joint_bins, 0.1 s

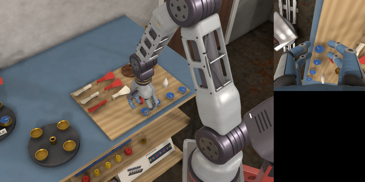R joints 45 21 135 1 24 -16, 562 -266 872, 0 1 -100, 87 -49 0, 45, tips 18 -30 147, 18 31 147, -18 30 146, -18 -31 147. Torso joints 390. Camera 484 620 1906, 8 -68 -73, -99 -12 0

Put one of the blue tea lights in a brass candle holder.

128 128 128 128 128 128 92 128 128 128 128 128 128 128 128 128 128 128 128 128
